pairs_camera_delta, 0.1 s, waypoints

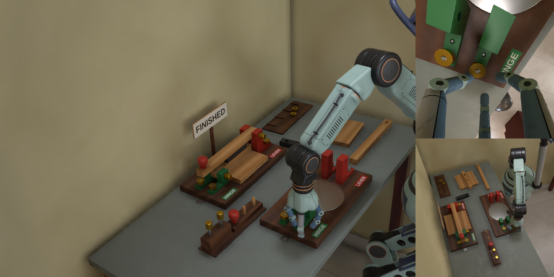R 294 272 1592, 10 85 53, 70 32 -64, 46, tips 0 -31 147, 26 16 147, -27 15 147. Base. Camera 1150, -9 -85 -52

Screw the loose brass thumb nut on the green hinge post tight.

position x=+17 y=-17 z=+24 rotation rx=+0.0 ry=+0.0 rz=+0.5 grip=-1 thumb thumb_x=+0 thumb_y=+1 thumb_z=+0 index index_x=+0 index_y=+0 index_z=+0 middle middle_x=-1 middle_y=+1 middle_z=+0 | base forward=+0 left=+0 turn_left=+0.0
